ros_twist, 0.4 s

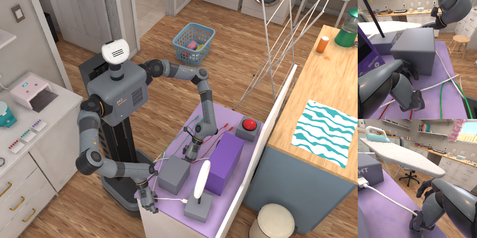R 517 -224 857, 36 24 -90, 64 -77 5, 20, tips 17 21 107, 26 72 109, 6 44 75, -13 40 67. L 435 83 891, -46 -17 -87, -62 76 18, 15, tips 17 -24 107, 26 -67 109, 6 -44 75, -13 -40 67. Base. Camera 1040 -645 2421, -41 47 -78, 75 67 1

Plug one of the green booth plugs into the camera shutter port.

right_twist: {linear: {x: 0.000, y: 0.000, z: 0.000}, angular: {x: 0.00, y: 0.00, z: 0.00}}
right_gripper: {position: 0.020}
right_thumb: {thumb_x: 0.000, thumb_y: 0.000, thumb_z: 0.000}
right_index: {index_x: 0.000, index_y: 0.000, index_z: 0.000}
right_middle: {middle_x: 0.000, middle_y: 0.000, middle_z: 0.000}
right_ring: {ring_x: 0.000, ring_y: 0.000, ring_z: 0.000}
left_twist: {linear: {x: 0.005, y: -0.023, z: 0.001}, angular: {x: 0.00, y: 0.00, z: 0.00}}
left_gripper: {position: 0.018}
left_thumb: {thumb_x: 0.000, thumb_y: 0.000, thumb_z: 0.000}
left_index: {index_x: 0.000, index_y: 0.000, index_z: 0.000}
left_middle: {middle_x: 0.000, middle_y: 0.000, middle_z: 0.000}
left_ring: {ring_x: 0.000, ring_y: 0.000, ring_z: 0.000}
cmd_vel: {linear: {x: 0.000, y: 0.000}, angular: {z: 0.000}}
